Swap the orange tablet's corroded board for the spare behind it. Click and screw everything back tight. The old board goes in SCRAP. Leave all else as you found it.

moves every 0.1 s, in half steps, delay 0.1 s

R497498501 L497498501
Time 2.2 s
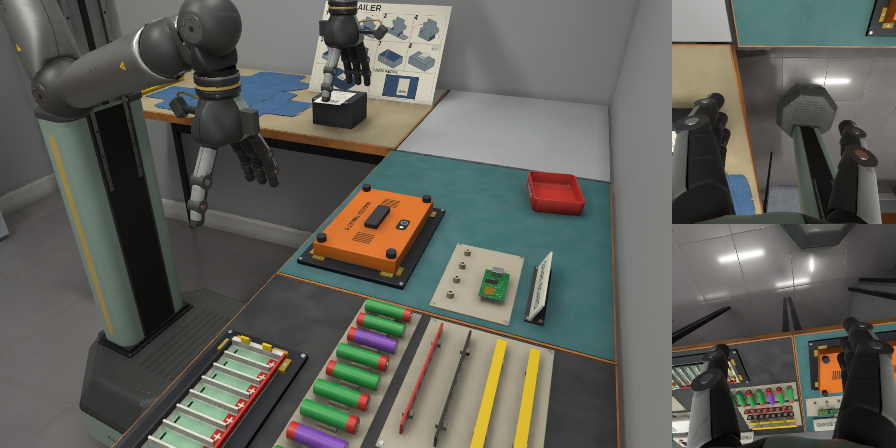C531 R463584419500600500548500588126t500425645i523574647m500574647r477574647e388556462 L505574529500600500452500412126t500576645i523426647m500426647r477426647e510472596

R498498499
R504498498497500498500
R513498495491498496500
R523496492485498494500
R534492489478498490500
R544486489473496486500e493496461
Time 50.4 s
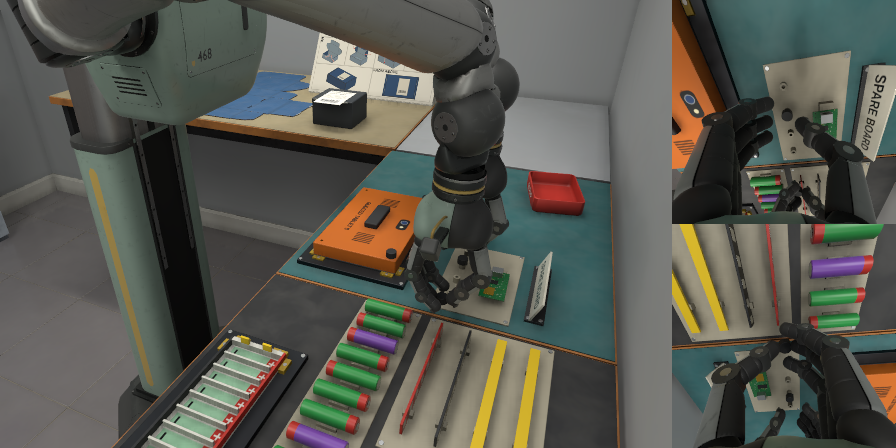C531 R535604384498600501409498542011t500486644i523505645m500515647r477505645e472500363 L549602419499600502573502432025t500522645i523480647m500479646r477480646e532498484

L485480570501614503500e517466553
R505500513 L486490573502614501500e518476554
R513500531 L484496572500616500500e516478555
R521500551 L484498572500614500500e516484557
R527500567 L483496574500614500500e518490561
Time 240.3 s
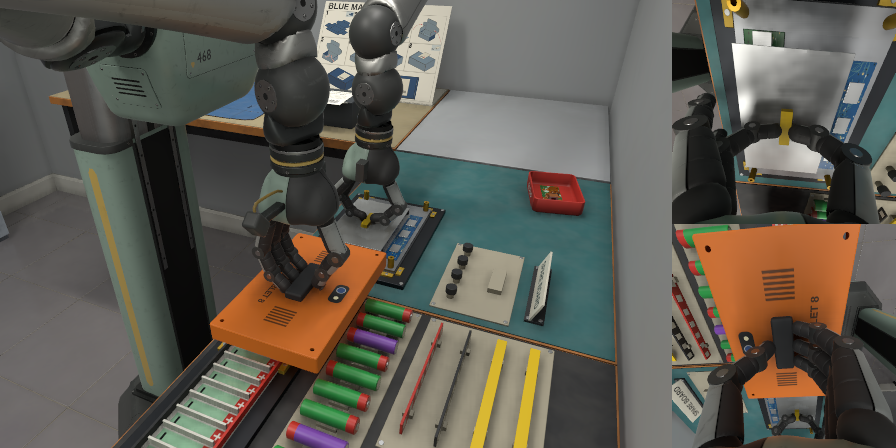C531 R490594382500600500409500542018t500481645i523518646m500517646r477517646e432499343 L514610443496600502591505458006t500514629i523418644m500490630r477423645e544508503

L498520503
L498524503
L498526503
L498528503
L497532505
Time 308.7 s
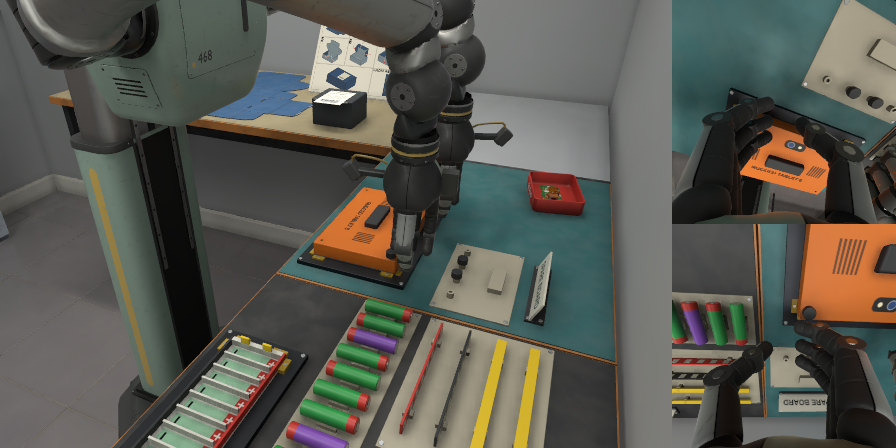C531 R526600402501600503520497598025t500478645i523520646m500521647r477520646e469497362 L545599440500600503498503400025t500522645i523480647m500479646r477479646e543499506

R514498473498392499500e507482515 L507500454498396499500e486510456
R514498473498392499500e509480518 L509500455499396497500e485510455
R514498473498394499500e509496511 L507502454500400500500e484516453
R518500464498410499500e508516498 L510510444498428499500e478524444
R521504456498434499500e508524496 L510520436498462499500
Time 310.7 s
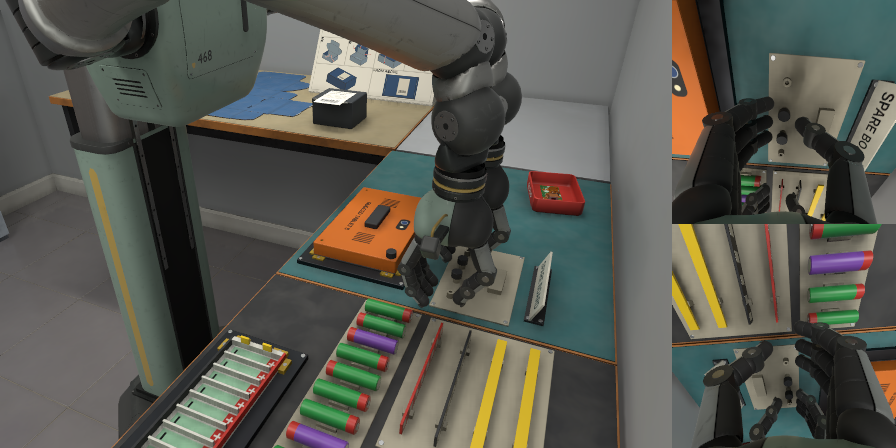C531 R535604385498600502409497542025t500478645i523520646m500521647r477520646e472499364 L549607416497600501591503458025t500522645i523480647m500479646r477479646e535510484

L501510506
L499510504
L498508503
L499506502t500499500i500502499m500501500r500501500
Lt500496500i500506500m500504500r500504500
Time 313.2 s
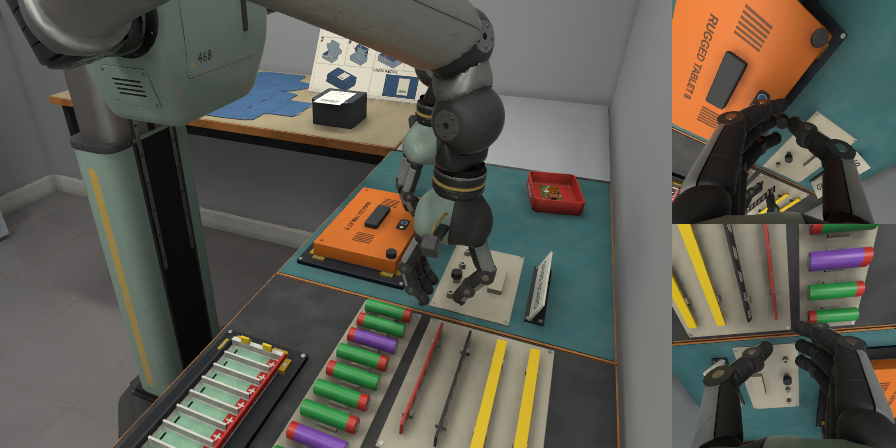C531 R535604386498600502409497542025t500478645i523520646m500521647r477520646e472499364 L536599437499600499598502522011t500513644i523495645m500484647r477491645e544504506

R523500558 L454500570500398500500e516520555
R527500567 L455500569500400500500e508494552
R527502567 L456498567500402500500e504488547
R526504561 L456498564499402502500t500494498i500501500m500510497r500501500e503488546
R520510545 L455498566499400502500e499482540
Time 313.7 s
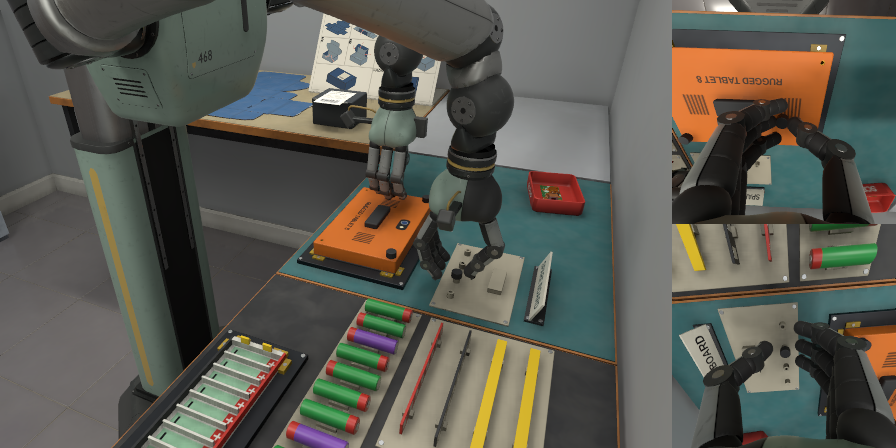C531 R543605402498600501409497542025t500478645i523520646m500521647r477520646e481500373 L524599456500600497538503592011t500513644i523495645m500484647r477491645e548506522

R512516528 L453498567502398501500e501490537
R503514514 L461506556502414501500e499492526
L472516537502436501500e499490512
L484514520500462500500e499496504
R498498499 L493506507500486500500i500501500m500511496
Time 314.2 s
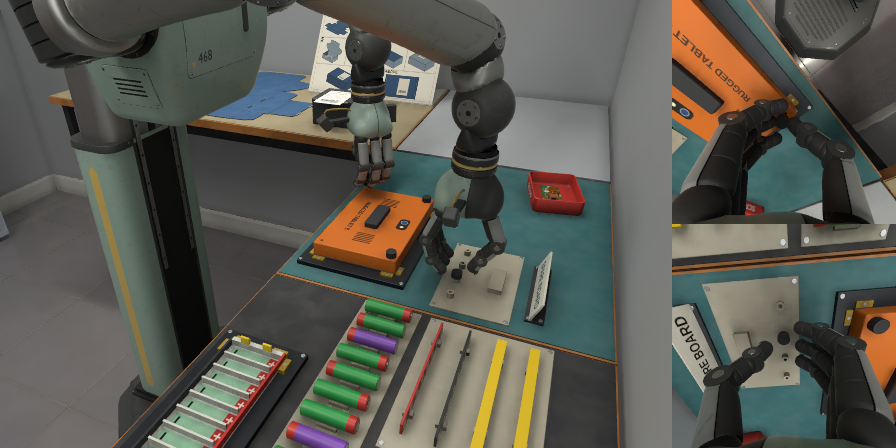C531 R545608408498600501409498542025t500478645i523520646m500521647r477520646e486503378 L515602471502600497463503593011t500513644i523495645m500484647r477492645e548502530

hold
hold
hold
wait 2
R497498498 L497498498
hold
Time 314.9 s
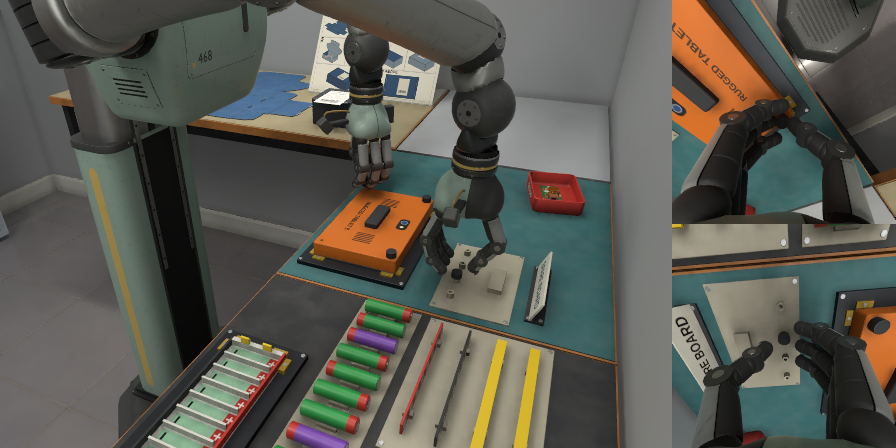C531 R545608408498600501409498542025t500478645i523520646m500521647r477520646e485503378 L514602471502600498460503592011t500513644i523496645m500484647r477492645e548502530

hold
hold
R497502501
R498506499499500502500
R498510499
R497512501
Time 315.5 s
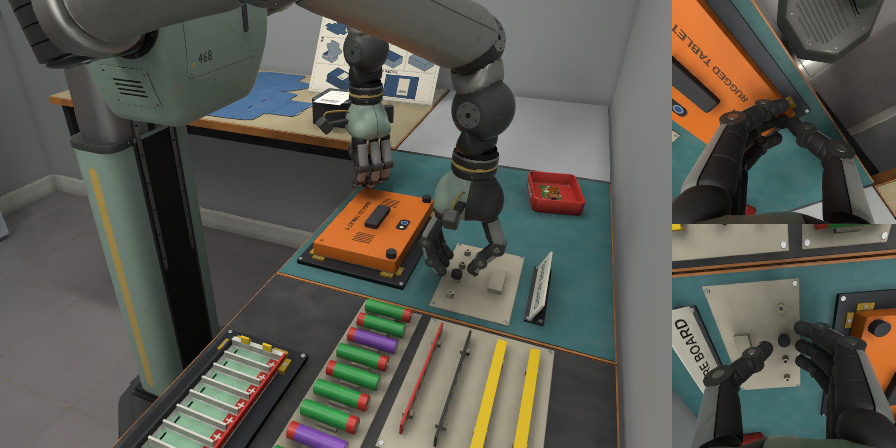C531 R545608407498600501409497542025t500478645i523520646m500521647r477520646e486503378 L514602471502600498461503592011t500513644i523496645m500484647r477492645e548502530

R497510501
R497506501t500501500i500499500m500498500r500499500
Rt500504500i500496500m500495500r500496500
hold
Rt500504500i500496500m500495500r500496500
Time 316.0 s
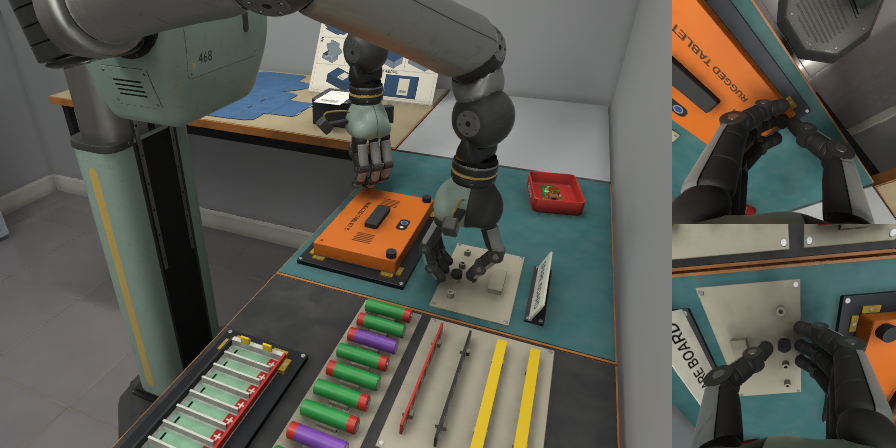C531 R545611407497600501409497542023t500479645i523519646m500519647r477519646e486505378 L514602471502600498461503592011t500513644i523496645m500484647r477492645e548502530

Rt500504500i500496500m500495500r500496500
Rt500504500i500496500m500495500r500496500 Lt500495498m500512495r500501500
Rt500504500i500496500m500495500r500496500
Rt500499500i500496500m500500499r500496500
Rt500503499i500500499m500497499r500500499
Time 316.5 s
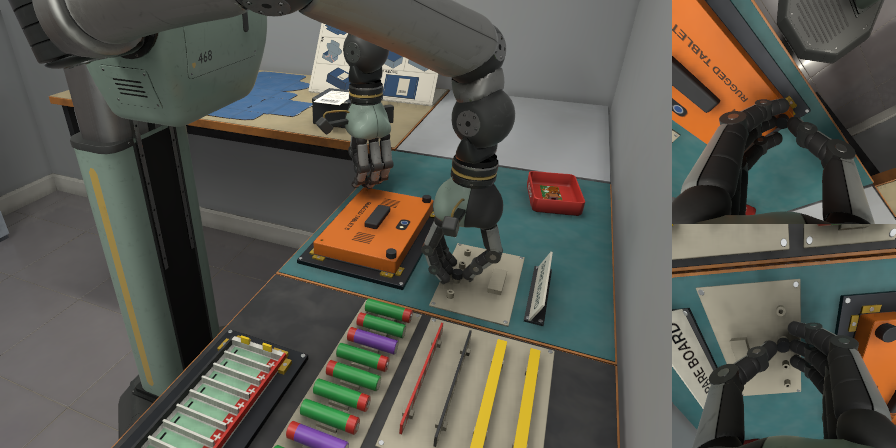C531 R545611407497600501409497542013t500483645i523513646m500514647r477513646e486505378 L514602471502600498461503592011t500513644i523496645m500485647r477493645e548502530

Rt500506497i500499499m500495498r500499499
R497494501t500510496i500498499m500494498r500498499
R494476501t500508497
R487456505m500493498
R461452514500488500500m500491497
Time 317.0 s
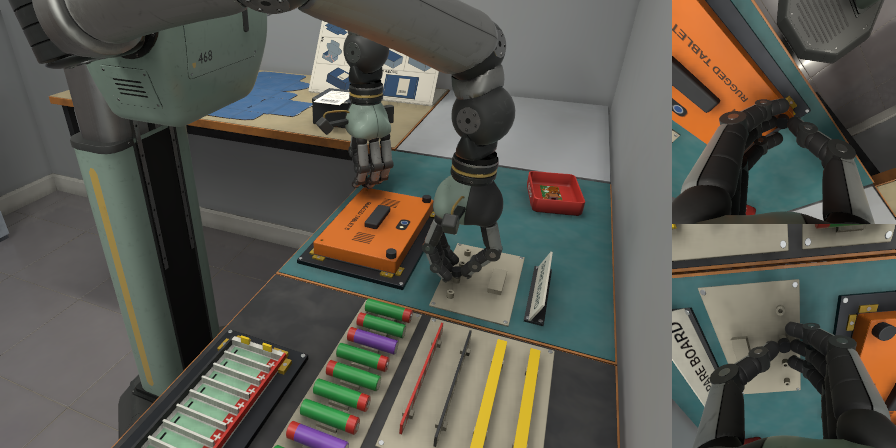C531 R545609407497600501409497542011t500486644i523510645m500515647r477510645e486503378 L514602471502600498461503592011t500513644i523496645m500485647r477493645e548502530

R436458522500468500500i500499500r500499500
R430474524500434500500m500490497
R435488523500404500500e481460496
R438496523500390500500
R438496523500388500500
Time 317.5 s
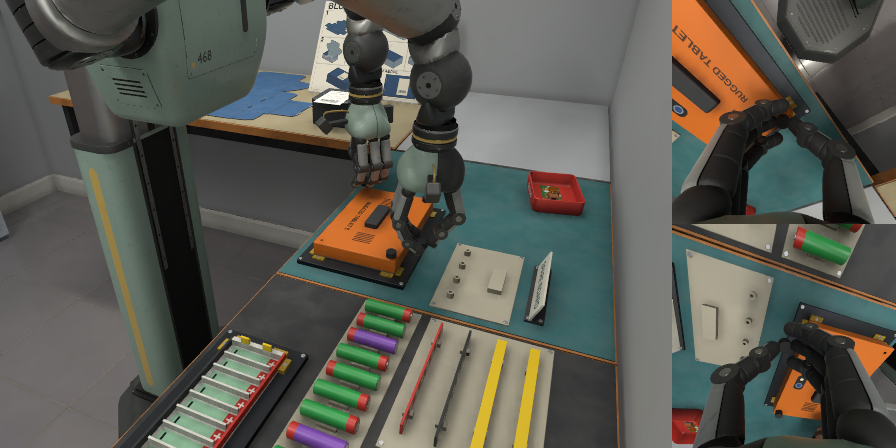C531 R530600412498600500400498496011t500486643i523509645m500515647r477509645e479493374 L514602471502600498461503592011t500513644i523496645m500485647r477493645e548502530

R439498521500388500500
R439498521498388499500e487468508
R436498522499388502500e488468511
R439498521499390502500e488472506
R439500521500388500500e488476506
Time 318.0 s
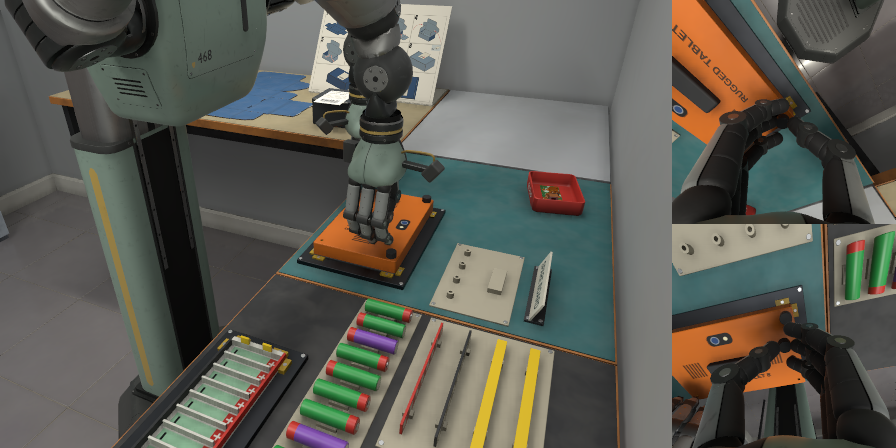C531 R514600418499600497455497411011t500486643i523509645m500515648r477509645e474484375 L514602471502600498461503592011t500513644i523496645m500485647r477493645e548502530

R439498521500388500500t500505499m500489496r500499500e488478506
R439498521500388500500e489480505
R442500521500394500500e494484505
R453510516500410500500t500507498i500499500e501494506
R465518512500430500500
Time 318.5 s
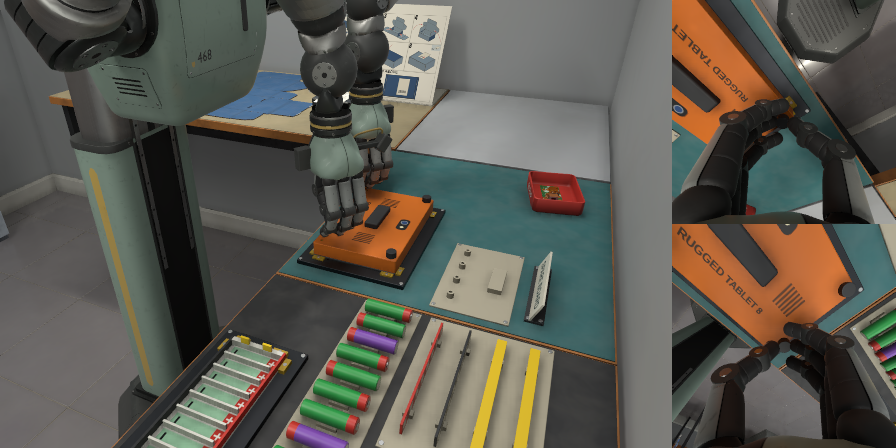C531 R498600424502600497556497417011t500486644i523509645m500514647r477508645e471477377 L514602471502600498460503592011t500513644i523496645m500485647r477493645e548502530

R481512506500462500500
hold
hold
hold
R500504500 L500502500
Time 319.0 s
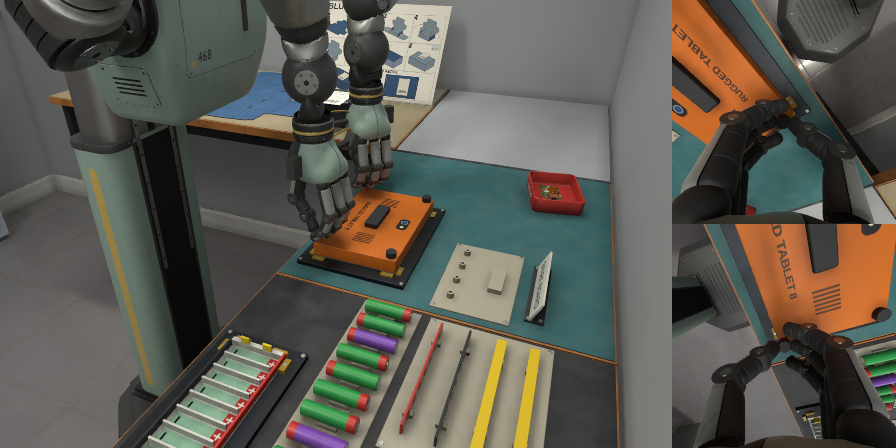C531 R493602426502600498580497440011t500486644i523508645m500514647r477508645e472478377 L514602471502600498460503592011t500513644i523496645m500485647r477493645e548502530

R501508498502500501500 L502504501
R501506498 L502504501
R499504497 L500504500
R498504499 L497504501
R499504502i500499500m500488496r500499500 L497504501
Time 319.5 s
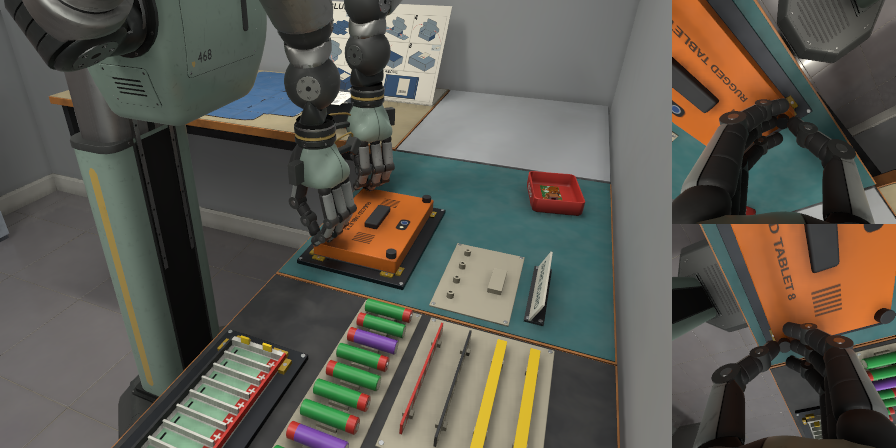C531 R494604425502600499580498440011t500486644i523508645m500514647r477508645e473479376 L515603471502600498460503592011t500513644i523496645m500485647r477493645e548503530

R499504502 L499504502
R497504501 L499504502
R497498501 L497498501
hold
hold
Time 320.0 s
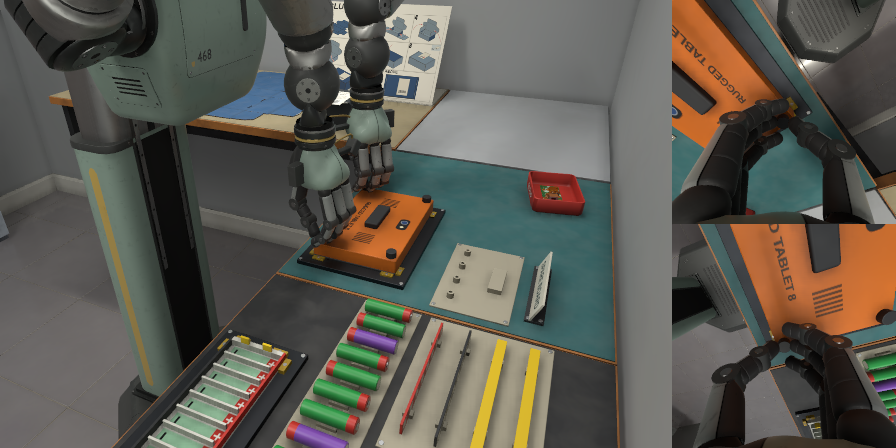C531 R494605425502600499580498440011t500485645i523507645m500514647r477507645e473480376 L515604471502600497460503592011t500514645i523496645m500485646r477493645e549504530

hold
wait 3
L499500502501500503500
hold
hold
R499500502500550500500 L500498500500548500500
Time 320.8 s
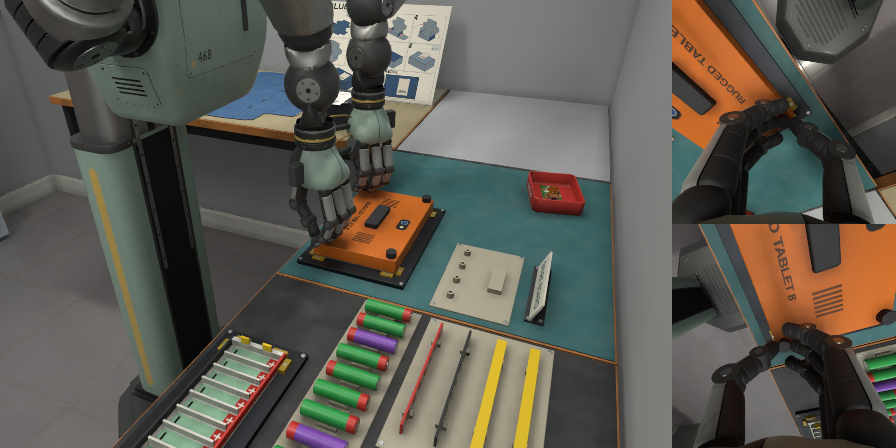C531 R494605425502600499580498440011t500485645i523507645m500514647r477507645e473480376 L515604471500600498461502592011t500514645i523496645m500485646r477493645e549504530

R499500502499598502500 L500498500500598500500
R499500502499616502500e507514497 L500498500500616500500e499490502
R499500502500618500500 L500498500497618501500
R498500499500618500500e501512491 L498496499497618501500e497488501
R498500499502618501500 L498494499500620500500
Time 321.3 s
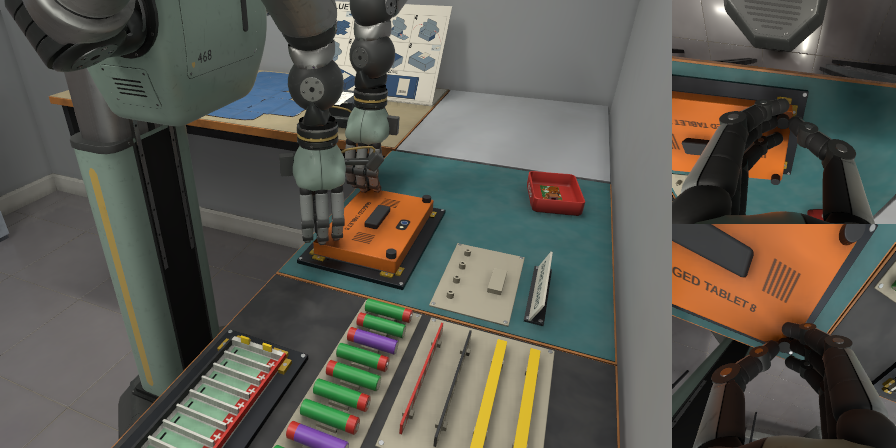C531 R494605425500600497500497400011t500485645i523507645m500514647r477507645e474483375 L515604471498600498549503587011t500514645i523496645m500485646r477493645e548503531

R498500499500618500500 L498496499500620500500
R498500499500618500500e501514488 L498496499500618500500e496486492
R497500501500616500500 L497496501499616502500
R497500501500616500500 L497496501497618501500e494482491
R498500499502616501500 L497496501497618501500
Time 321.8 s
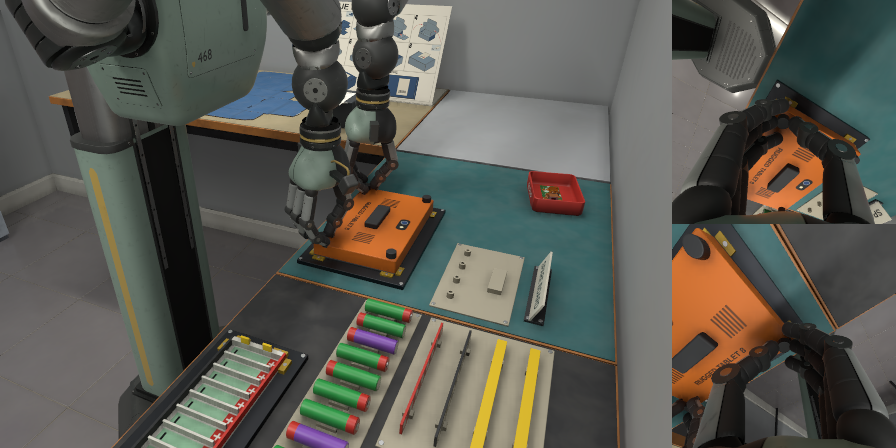C531 R494605425498600499410497456011t500485645i523507645m500513647r477507645e474487372 L515604471496600500600504494011t500514645i523496645m500486646r477493645e547499529

R498500499502618501500e494516484 L497496501500618500500
R498500499499618502500 L497496501500618500500
R497500501499618502500 L499496502498618499500e492482487
R497500501500618500500 L499496502497618501500
R496498499500616500500e493514485 L499496502500616500500
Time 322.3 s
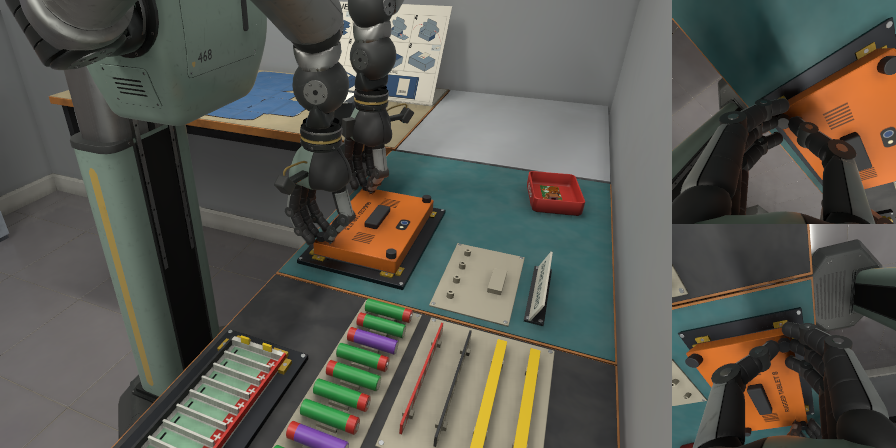C531 R494605425497600502421497561011t500485645i523507645m500514647r477507645e472491368 L515604471499600502538503407011t500515645i523496645m500486646r477493645e546495525

R497500501502618501500 L499496502500618500500
R497500501502618501500e495514489 L499496502497618501500e493482493
R497498501500618500500 L499496502497618501500
R497498501499618502500 L499496502498618499500
R497498501502616501500e498512496 L499496502500616500500
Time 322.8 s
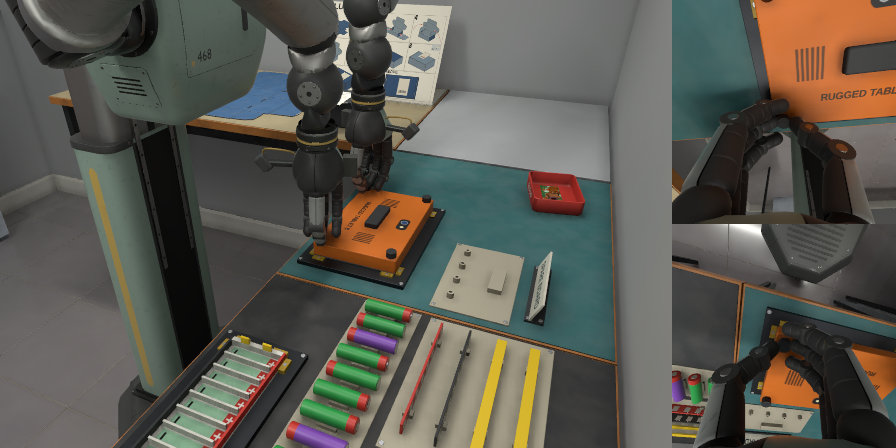C531 R494605425500600503521497598011t500485645i523507645m500514648r477507645e471495364 L515604471501600502433502426011t500515645i523496645m500486646r477493645e544491522

R497498501500616500500 L499496502500616500500t500491497m500509497e493484500
R497498501500616500500 L499496502497618501500
R499498502500610500500 L499496502497610501500t500493498m500507498
R499498502502568501500e504504501 L501496503500566500500t500498499m500503499e496490502
R499496502500524500500 Lt500501500m500500499
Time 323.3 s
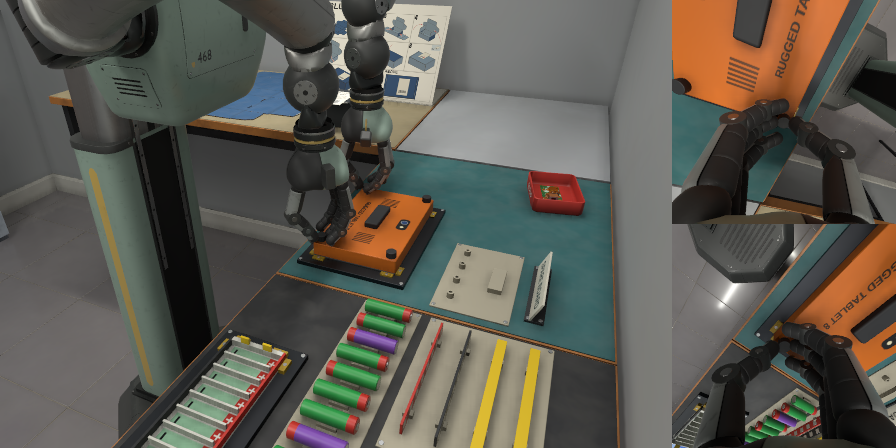C531 R494605425502600501595498532011t500485645i523507645m500514648r477507645e471498363 L515604471502600499402502521011t500515645i523496645m500486647r477493645e543488523

L500496500i500499500r500499500
L499498502500500500500t500500499i500498500m500499499r500498500
Lt500501499m500498500
L497498501t500503499i500496500m500496500r500496500
R497496501 Lt500507500i500490501m500493501r500491501
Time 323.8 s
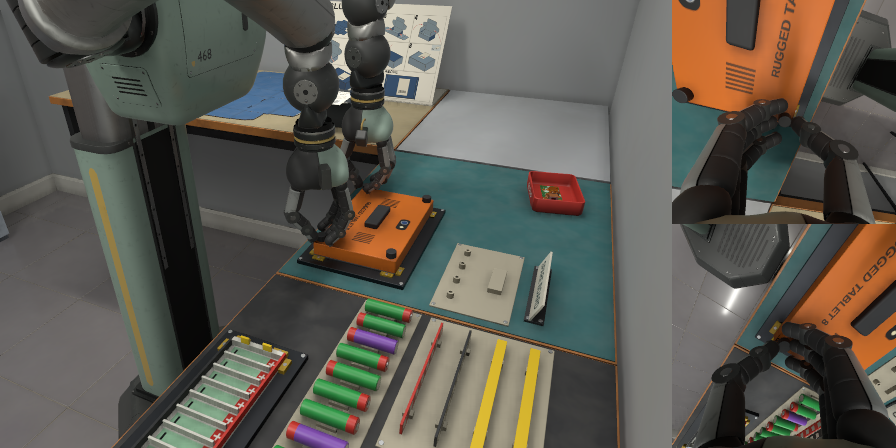C531 R494605425502600501596498527011t500485645i523507645m500514648r477507645e472497364 L515604471502600500403502525016t500518645i523495645m500484646r477491645e542487522

Lt500506500i500487502r500490502
Lt500503500i500489502m500497501
Rt500505499m500493498 Li500493501m500500501r500495501
R499498502t500501500m500499500 Lm500501500
R499500502t500499500i500501500m500501500r500501500
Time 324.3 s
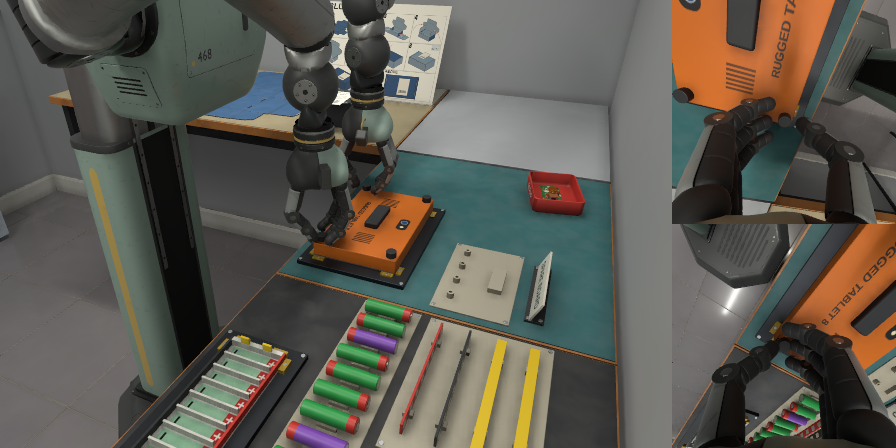C531 R494605425502600501596497527012t500485645i523507645m500515648r477507645e472497364 L515603471502600500403502525026t500523645i523481647m500479647r477480646e542486522

hold
Rt500499499i500502500m500501499r500502500
Rt500499499i500502500r500502500
Rt500495499i500505500m500505499r500505500
R497498501500496500500t500492500i500510501m500506500r500510501 L499498502500496500500
R497496501500460500500t500494500i500510501m500505500r500510501 L499498502500460500500
R500494500500414500500t500498500m500502500 L498496499500414500500
R500496500500388500500e494490501 L498496499501388498500e504510498
